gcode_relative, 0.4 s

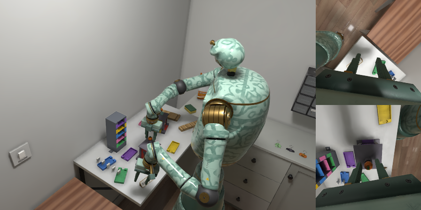R 371 89 168, 1 1 -100, -100 3 -1, 38. L 305 356 121, 24 11 -96, 92 29 26, 45. Base. Camera -2 1086 1082, 27 -79 -54, -93 -37 7

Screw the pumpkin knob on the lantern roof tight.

T1 G91 G1 X-0.6 Y-0.8 Z0.8 A0.0 B0.1 C3.5 S14.2
